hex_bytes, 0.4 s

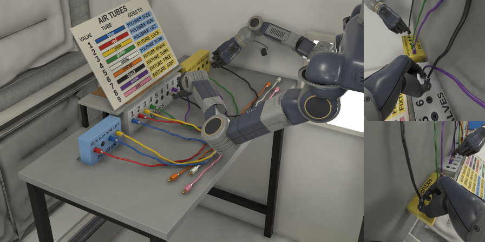R 130 878 1920, -58 63 52, -49 24 -84, 2, tips 16 35 124, 16 58 126, 6 45 62, -10 43 56, -22 42 50. L -29 880 1646, -65 65 39, -51 0 -86, 2, tips 17 -35 124, 16 -58 126, 7 -45 62, -10 -43 56, -22 -42 51. Base. Camera 933, -1 52 86, 100 1 0

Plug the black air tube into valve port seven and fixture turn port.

7E37EB8197CF892796FFF8008008008008008008008008008008008008008008007D980481889B88E892FFB800800800800800800800800800800800800800800800800800800
